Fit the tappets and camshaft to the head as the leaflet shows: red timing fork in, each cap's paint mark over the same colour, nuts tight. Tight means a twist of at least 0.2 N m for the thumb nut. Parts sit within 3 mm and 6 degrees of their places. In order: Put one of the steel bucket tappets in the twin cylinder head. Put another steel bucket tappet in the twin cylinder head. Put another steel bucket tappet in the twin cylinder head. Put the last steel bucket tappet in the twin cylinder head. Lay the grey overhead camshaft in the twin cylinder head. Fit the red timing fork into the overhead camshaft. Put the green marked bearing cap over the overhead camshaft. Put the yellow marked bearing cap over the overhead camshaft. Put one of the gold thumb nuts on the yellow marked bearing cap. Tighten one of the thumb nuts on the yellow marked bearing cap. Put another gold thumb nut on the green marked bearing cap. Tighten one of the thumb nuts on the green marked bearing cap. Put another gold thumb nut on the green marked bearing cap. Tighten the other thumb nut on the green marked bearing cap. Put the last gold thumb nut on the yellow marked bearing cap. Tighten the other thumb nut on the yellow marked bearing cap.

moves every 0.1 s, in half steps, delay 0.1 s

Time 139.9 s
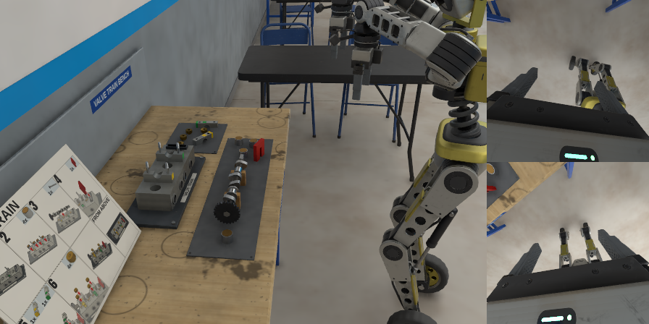C530 R577614627500600500543500590110e626570679 L577616542500600500543500590110e606573477

hold
B500500502
B500500507
B500500514
B500500521
B500500528
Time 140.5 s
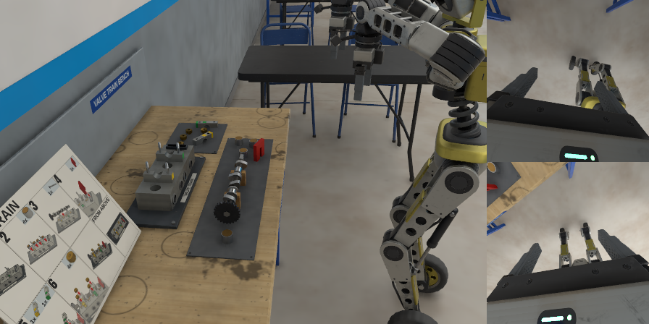C530 R576614625500600500541500591110e624570678 L578616541500600500541500591110e608573476

L500500498 B500500535
R500500498 B500500541
B500500548
B500500554
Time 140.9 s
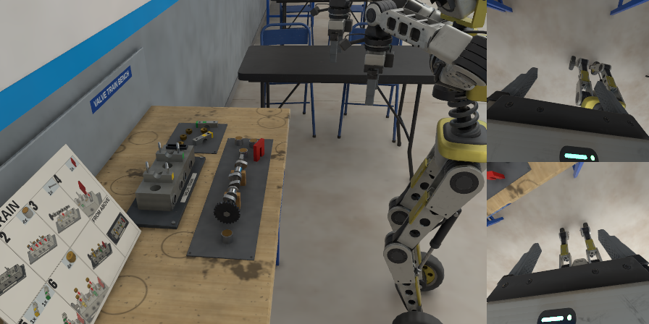C530 R573614616500600500532500595110e615570673 L583616532500600500532500595110e620574470

B500500559
B500500563
B500500568
R499500497 B500500573
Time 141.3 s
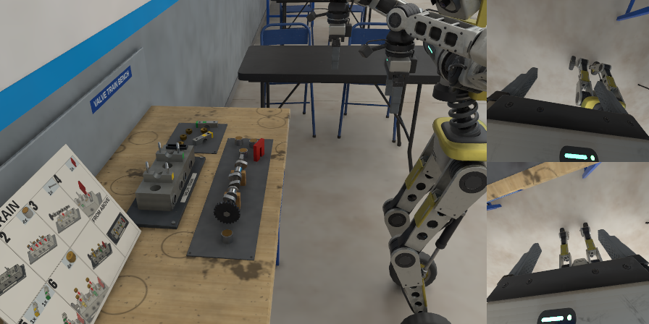C530 R569614599500600500515500599110e601570663 L593616518500600500515500599110e640574464

L503500499 B500500577
B500500580
B500500582
L500500500 B500500584
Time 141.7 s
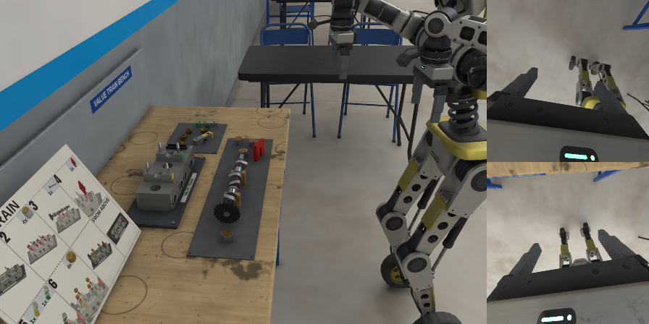C530 R568614576500600500493500600110e585570645 L611616503500600500493500600110e668574460

B500500585
B500500586
B500500587
B500500587
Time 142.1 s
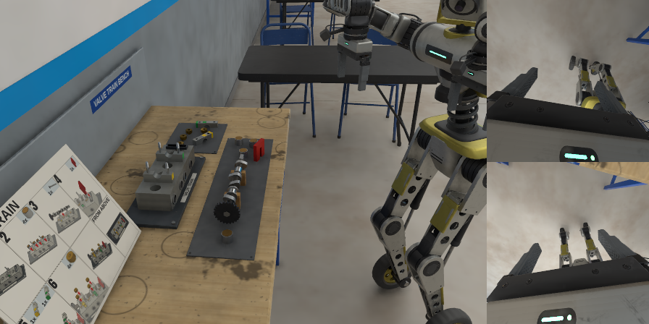C530 R573614551500600500468500595110e573570622 L633617491500600500468500595110e699574464

B500500585
B500500583
B500500581
B500500579
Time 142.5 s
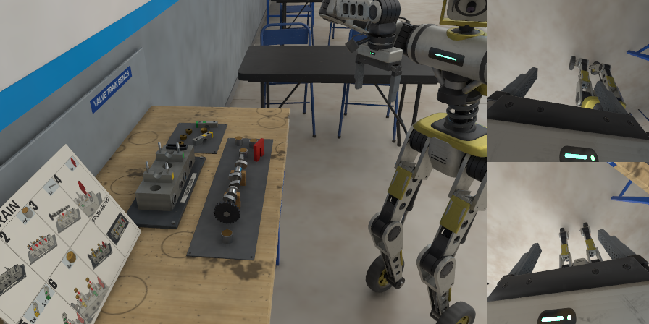C530 R585614528500600500445500584110e566570597 L658617485500600500445500584110e729574475

B500500576
B500500572
B500500568
B500500563
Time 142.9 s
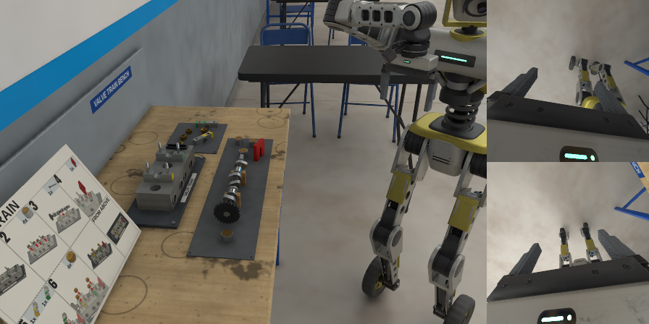C530 R600614511500600500428500569110e566570574 L681617485500600500428500569110e752574492

B500500557
R498500502 B500500552
L498500500 B500500546
B500500540
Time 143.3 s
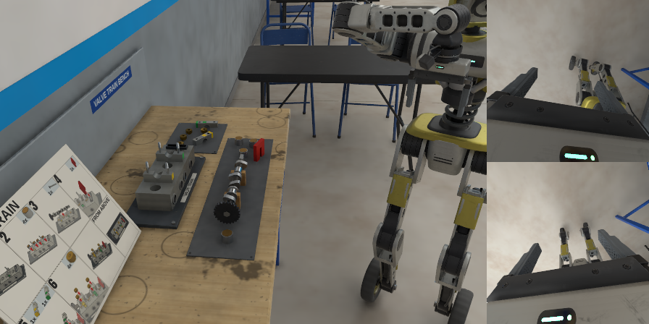C530 R614614500500600500417500556110e569570556 L698617489500600500417500556110e767574507

B500500533
B500500527
B500500520
B500500512
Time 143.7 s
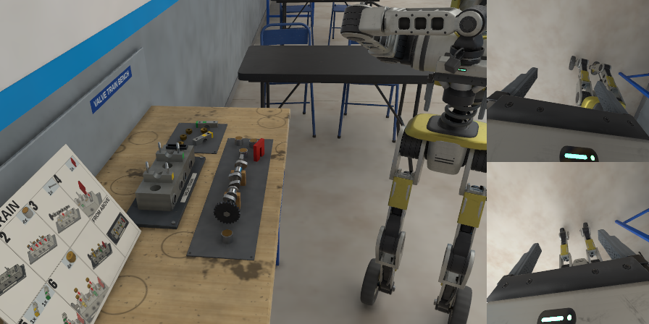C530 R623614495500600500412500547110e573570546 L707617492500600500412500547110e774574518

R498500500 L498500498
B504500497
B512500490
B523500481
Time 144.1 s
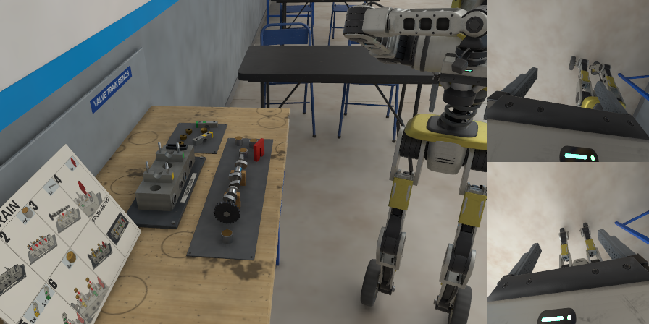C530 R624614494500600500411500545110e573570544 L709616492500600500411500545110e775573519

B533499472
R496502498 L496500498 B542499464
B549498458
B556498453
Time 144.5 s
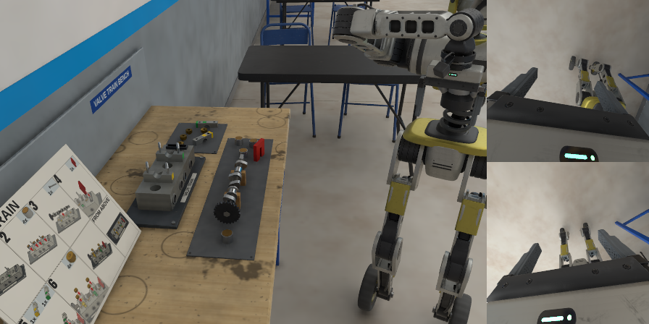C530 R611614487500600500415500552110e564570541 L696616478500600500415500552110e763573500

L498502498 B561497448
B566496443
B569496440
B570496439
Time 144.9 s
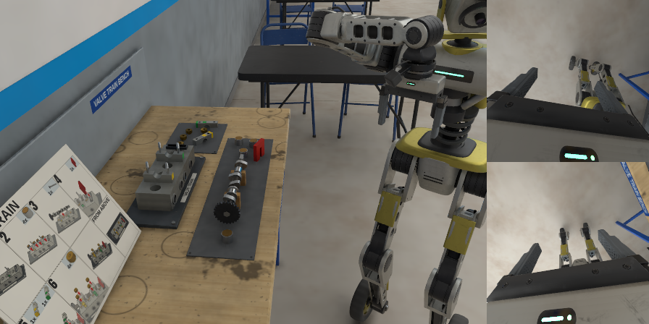C530 R584614475500600500423500564110e545570535 L666617453500600500423500564110e736573465

B570496440
R500500502 B569496441
B566497443
B562497447
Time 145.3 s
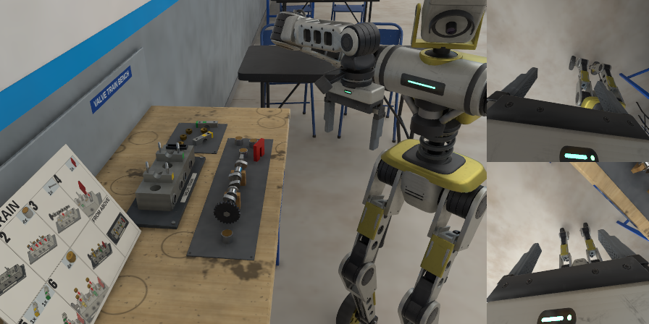C530 R549614466500600500436500577110e523570532 L627617431500600500436500577110e698573430

B556497451
B550498457
B542499464
B533499471
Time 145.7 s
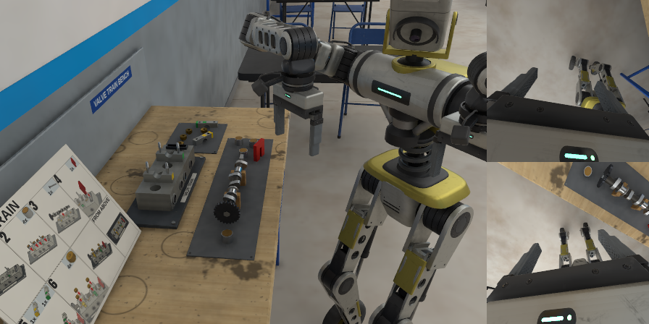C530 R520614464500600500448500585110e504570533 L591617417500600500448500585110e662573406

B524499479
R503498501 L504498503 B514500487
hold
L504500500
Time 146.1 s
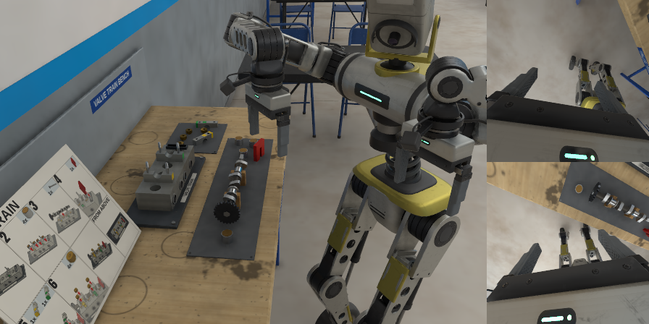C530 R507614464500600500454500589110e496570535 L575617413500600500454500589110e645573397

hold
R500500500
hold
hold
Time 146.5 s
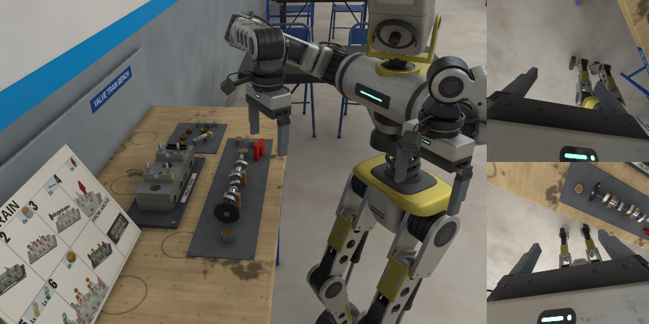C530 R508614464500600500454500589110e496570535 L576616413500600500454500589110e645573397

hold
E497500
E482502
E456504
E424507
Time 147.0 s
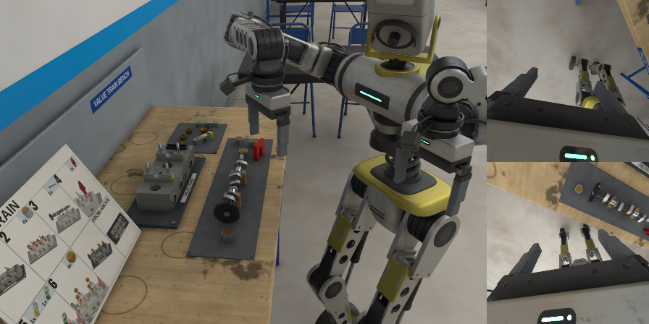C530 R508614464500600500454500589110e496570535 L576617413500600500454500589110e645573397

E393510
E367513
E349515
E341515
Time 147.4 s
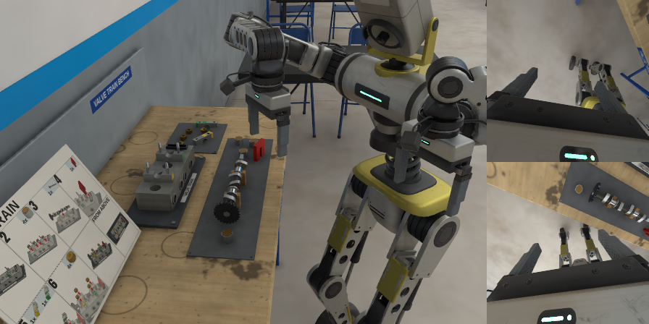C530 R508614464500600500454500589110e496570535 L576617413500600500454500589110e645573397

E343515
E354514
E375512
E402509
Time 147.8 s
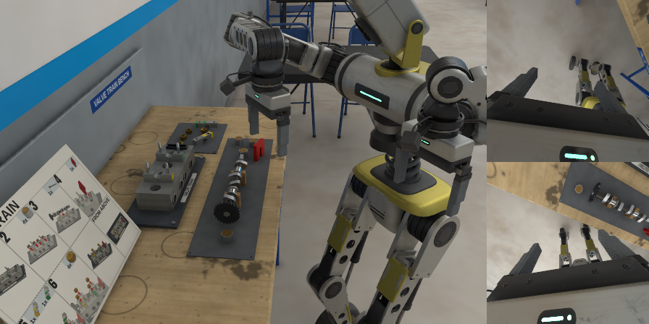C530 R508614464500600500454500589110e496570535 L576617413500600500454500589110e645573397

E436506
hold
hold
hold
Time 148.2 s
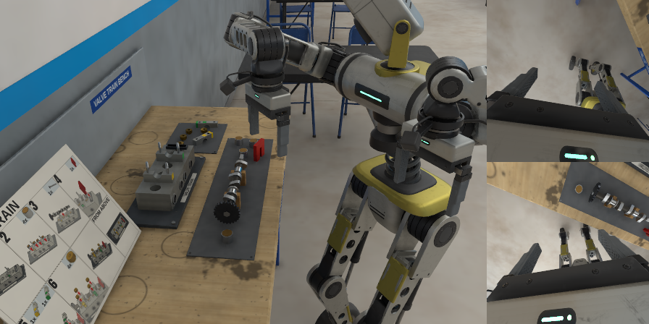C530 R508614464500600500454500589110e496570535 L576617413500600500454500589110e645573397

hold
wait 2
R498502501500502500500
R492514501500512500500
R482530503500528500500
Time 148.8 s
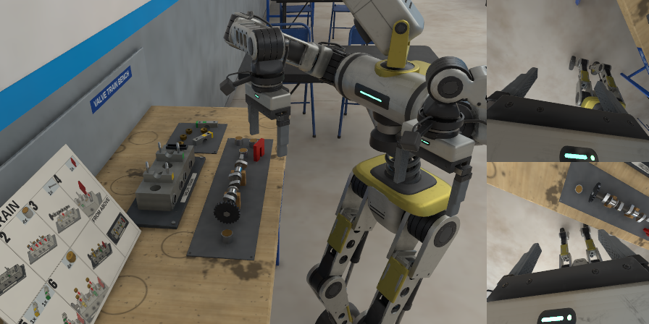C530 R508614464500600500454500589110e496570535 L576617413500600500454500589110e645573397

R464556508500556500500
R448578510500580500460
R436596513500594500460
R432604512500600500460
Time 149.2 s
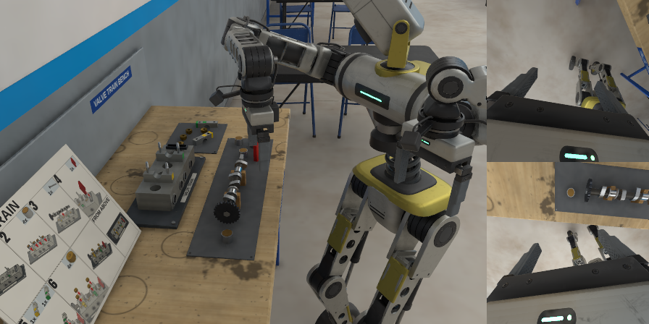C530 R501625465500600500490500600108e493574537 L576617413500600500454500589110e645573397

R434608513500600500469e485538510
R440608511500594500500e487540505
R452602510500574500500e489540500
R466594507499552503500
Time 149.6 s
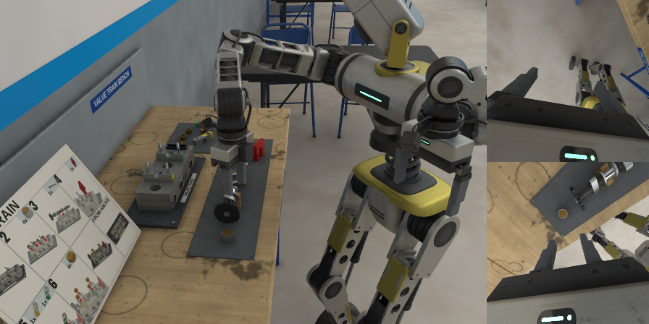C530 R487648468501600500558499581046e490583539 L576616413500600500454500589110e645573397

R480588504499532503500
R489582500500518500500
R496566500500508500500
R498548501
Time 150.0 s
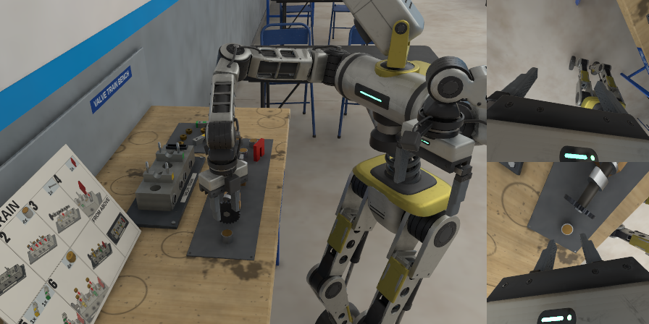C530 R482667469500600500578499562046e488592538 L576616413500600500454500589110e645573397

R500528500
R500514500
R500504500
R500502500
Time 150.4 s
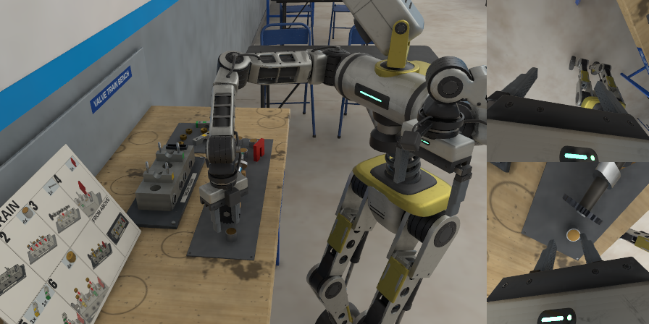C530 R482675469500600500579500561046e488596537 L576616413500600500454500589110e645573397

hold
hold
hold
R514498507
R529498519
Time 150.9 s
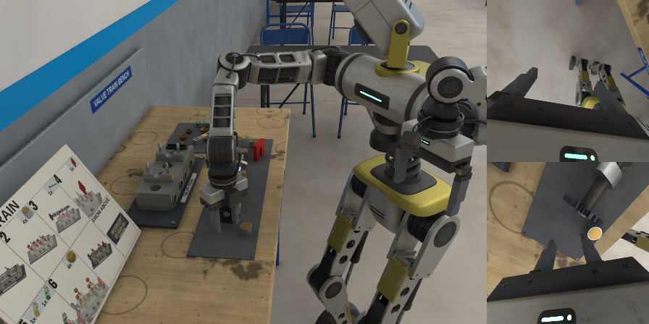C530 R482675469500600500579500561046e488596537 L576617413500600500454500589110e645573397

R547498531
R557502535
R545518527
R525532514
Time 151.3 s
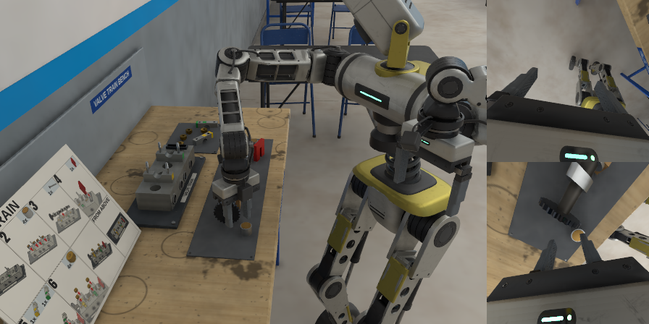C530 R490675475500600500579500561046e487594542 L576617413500600500454500589110e645573397

R509536505
R503530501
R500518500
hold
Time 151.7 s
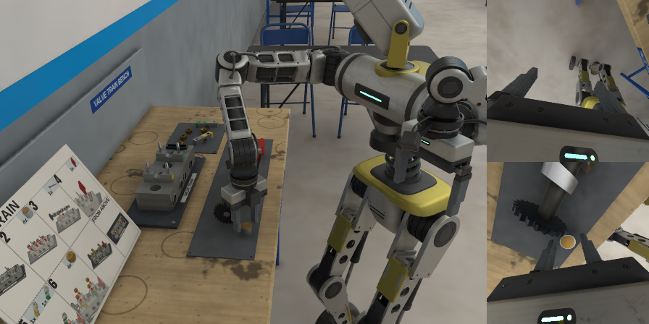C530 R494681476500600500579500561046e487597542 L576617413500600500454500589110e645573397

hold
R500500500498500501474
hold
hold
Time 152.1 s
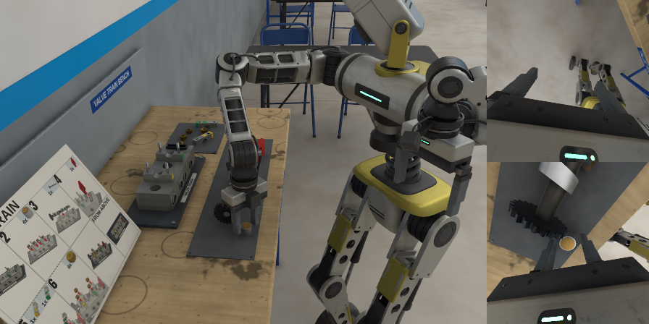C530 R494682476500600500579500561046e487598542 L576617413500600500454500589110e645573397

hold
hold
hold
R500484500
R499464498
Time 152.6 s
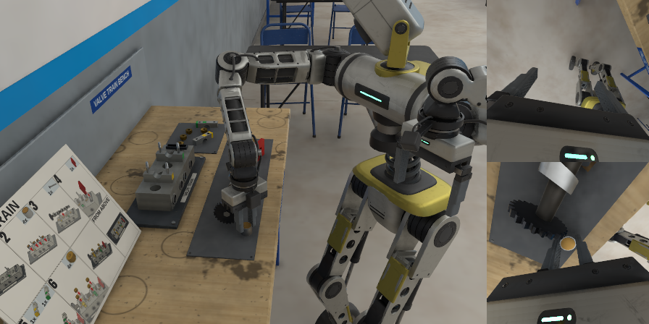C530 R494682476500600500579500561029e487597542 L576617413500600500454500589110e645573397

R499434498e503460507
R496410501502502499500e504450516
R484404509502506499500e505450524
R466418518500510500500e504460533
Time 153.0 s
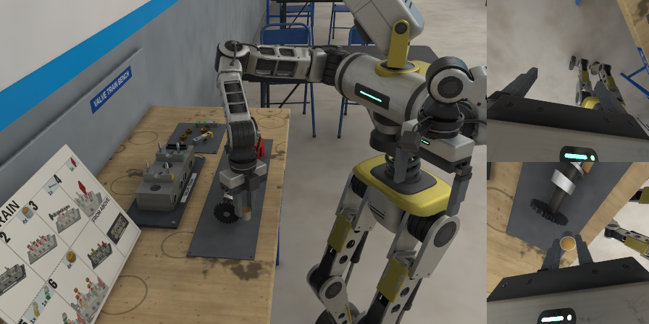C530 R493667476500600500580500560029e487590544 L576616413500600500454500589110e645573397

R437448531500518500500e501478540
R412476544500524500500e498494544
R398494552499528498500
R394500553500528500500
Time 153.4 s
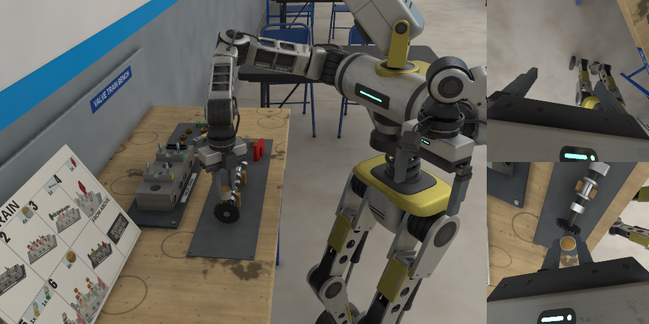C530 R478657484500600500587500548029e487585552 L576616413500600500454500589110e645573397

R395502555500530500500
R395500555501530502500
R394500553501528502500
R394502553501528502500
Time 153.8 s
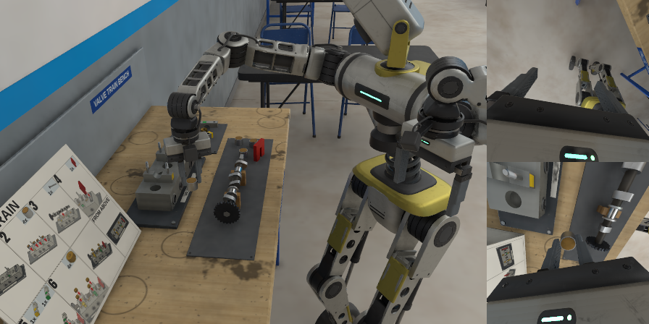C530 R456657495500600500596500528029e487588559 L576616413500600500454500589110e645573397

R398500552501528502500
R405502549501526502500
R426504536500520500500
R449512524500514500500
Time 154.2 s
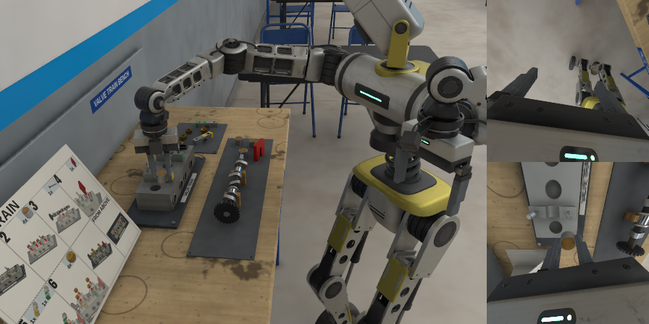C530 R435658506500600500600500509029e486592557 L576616413500600500454500589110e645573397

R474522510501508502500
R492528501
R499522498
R500512500
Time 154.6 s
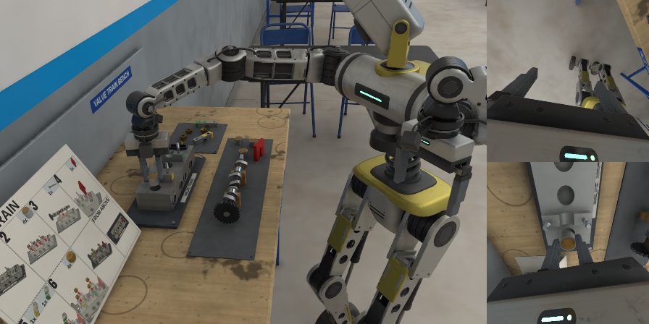C530 R430662508500600500600500504029e486596553 L576617413500600500454500589110e645573397

R500504500
R500502500
hold
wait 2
R502508499
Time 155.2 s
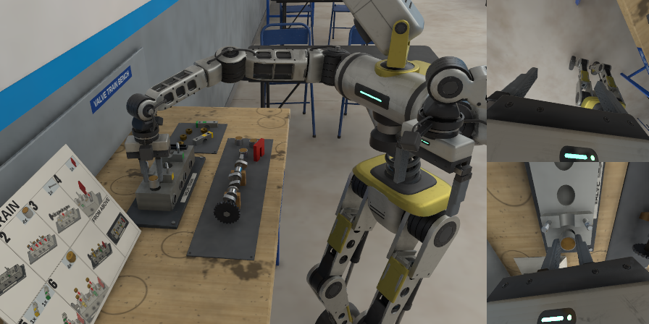C530 R430664508500600500600500504029e486597553 L576617413500600500454500589110e645573397

R502516499
R501522502
R501522502
R500520500
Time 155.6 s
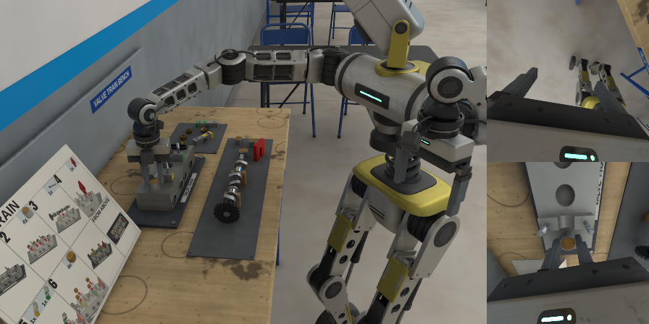C530 R430667508500600500600500504029e486598553 L576617413500600500454500589110e645573397

R500516500
hold
R500502500
hold
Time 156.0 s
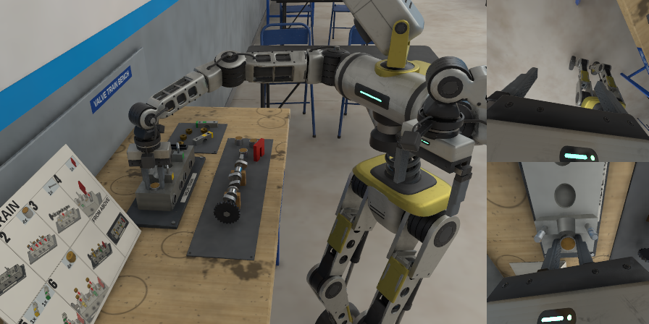C530 R430670508500600500600500504029e485600553 L576617413500600500454500589110e645573397

hold
R500500500500500500514
hold
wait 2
R500492500
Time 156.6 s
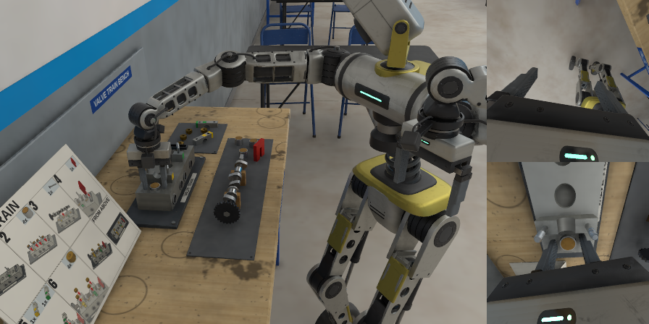C530 R430670508500600500600500504043e485600553 L576617413500600500454500589110e645573397

R500476500
R501448502
R504418505500498500500
R519408520500496500500e507440538
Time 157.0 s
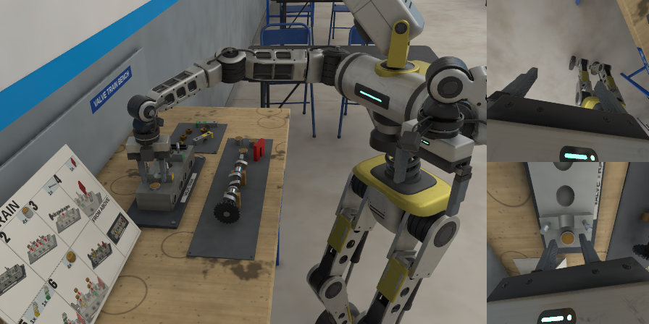C530 R431662509500600500600500504043e486598554 L576617413500600500454500589110e645573397

R538422541500490500500e511446571
R556454566502486499500e518464600
R569490582501484497500e527484616
R577516590499482498504e536500621
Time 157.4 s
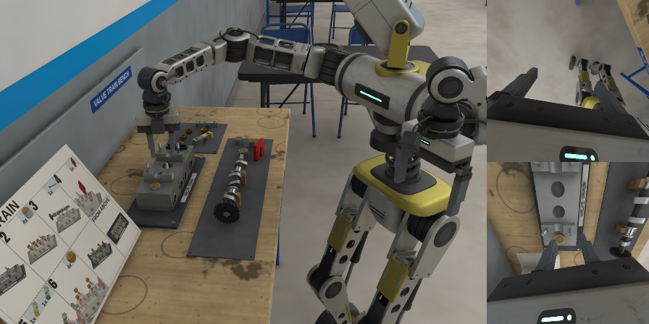C530 R439648519499600500599501512043e488587568 L576617413500600500454500589110e645573397

R579526591499480498500e546512620
R581528590499480498500e549520607
R581528588502480499500
R581528590502480499500
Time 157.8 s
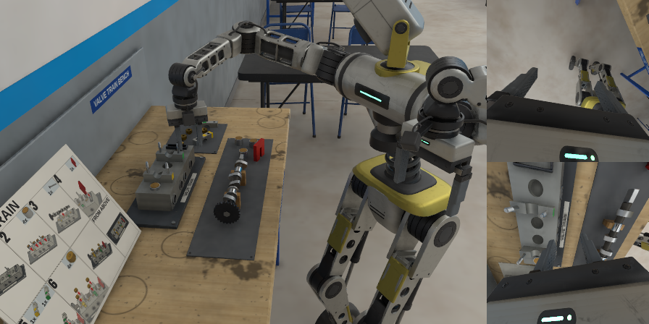C530 R456653538500600499597500526047e497589593 L576616413500600500454500589110e645573397

R579528591501480497500
R579528591499482498500
R579528591500482500500
R579528591502480499500
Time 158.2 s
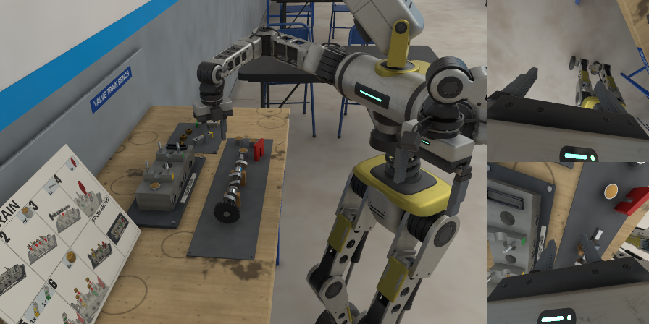C530 R473659557500600499592501539047e513598613 L576617413500600500454500589110e645573397

R579528589501480497500e613562556
R571532581501482497500e611562542
R558542565502486499500
R537546543502492499500
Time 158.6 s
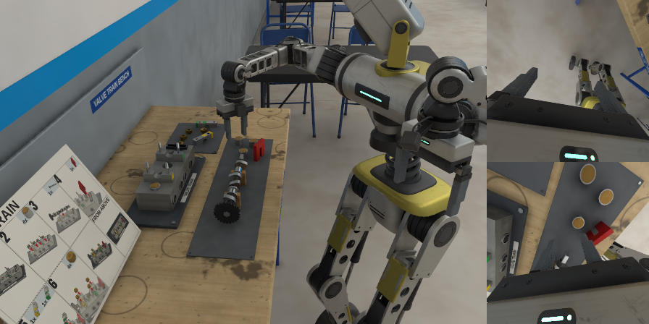C530 R488665574500600499586501551047e537611625 L576616413500600500454500589110e645573397

R517546521
R504534505
R500520500
R500508500500500500500
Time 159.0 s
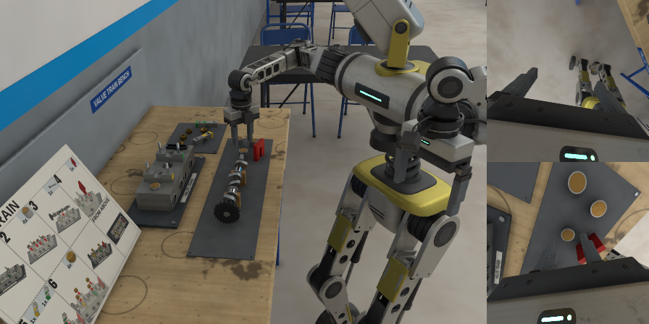C530 R492674578500600500585500553047e545613627 L576617413500600500454500589110e645573397

R500504500
hold
hold
hold
R498506501
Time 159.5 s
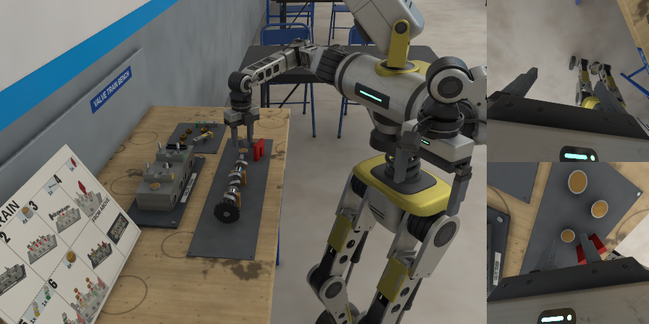C530 R492675578500600500585500553047e544613627 L576617413500600500454500589110e645573397

R498514501
R500526500
R500532500
R500528500
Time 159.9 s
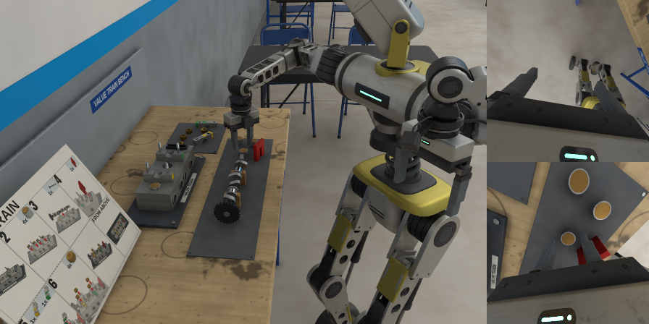C530 R492678578500600500585500553047e544613627 L576617413500600500454500589110e645573397

R500518500
R500510500
R500504500
hold
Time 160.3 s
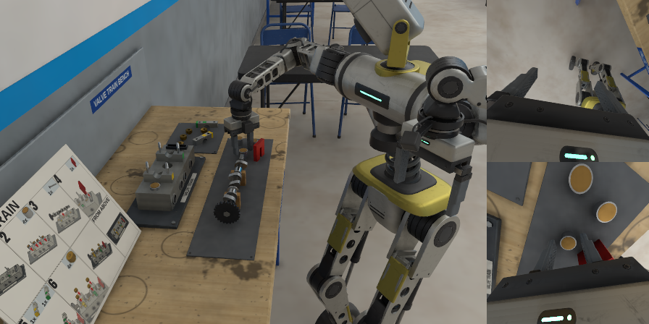C530 R492682578500600500585500553047e543612627 L576617413500600500454500589110e645573397

R500500500500500500474
hold
hold
hold
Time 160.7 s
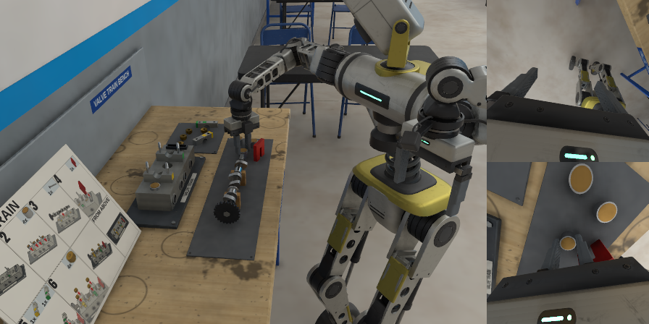C530 R492682578500600500585500553029e543612627 L576617413500600500454500589110e645573397

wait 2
R497484499
R491468495500502500500
R470454478500510500500
R446446461500520500500
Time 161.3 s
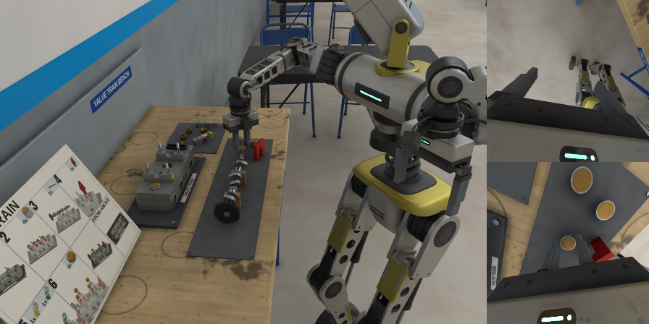C530 R490678578500600500585500552029e542612627 L576616413500600500454500589110e645573397

R426442450500526500500
R417442443500528500500
R414442440500528500500
R414444440499530503500
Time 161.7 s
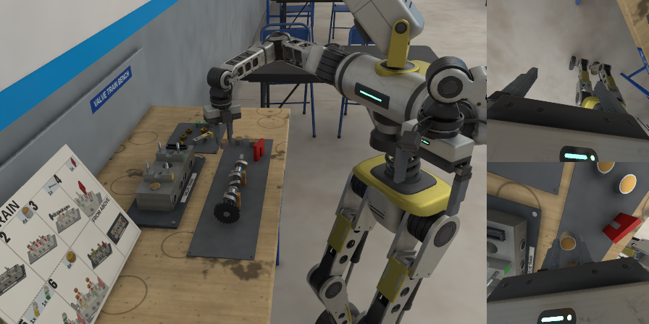C530 R475666567501600500594499535029e525605621 L576616413500600500454500589110e645573397

R414444442499530503500
R414444442498530501500
R414442442500528500500e434452427
R416446441501528502500
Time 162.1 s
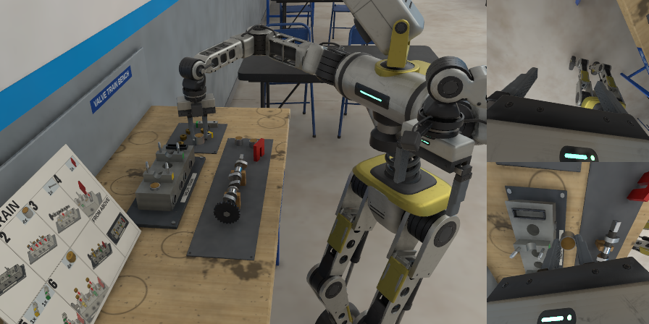C530 R456654554501600499599499514029e508595608 L576616413500600500454500589110e645573397

R416452441501530502500
R419470444500528500500
R433504456501522502500
R453540469501516502500
